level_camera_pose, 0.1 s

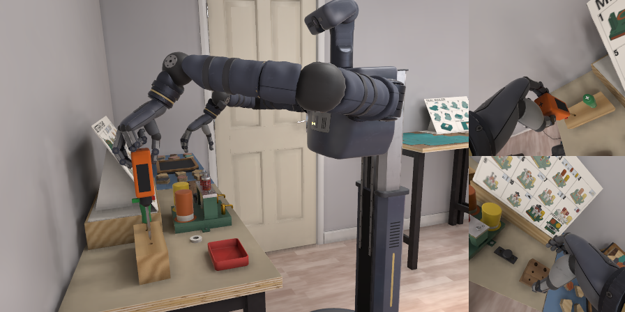R -153 228 1295, 0 100 0, -97 0 -25, 85, tips 15 -3 125, 21 96 125, 4 96 125, -13 98 121, -27 95 107. L -219 150 735, 2 100 0, 93 -2 36, 36, tips 13 -21 124, 24 -72 125, 6 -73 125, -10 -43 56, -22 -42 50. Base. Camera 426, -1 20 98, 100 5 0
R462557574500600500403500475085t500500500i500500500m500500500r500500500l500500500 L445538434502600500593498536036t500500500i500500500m500500500r500500500l500500500 B500500500

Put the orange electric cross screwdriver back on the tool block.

Rr500499500l499503499 L445538434502600500593498536021t502470491i499516496m499515496
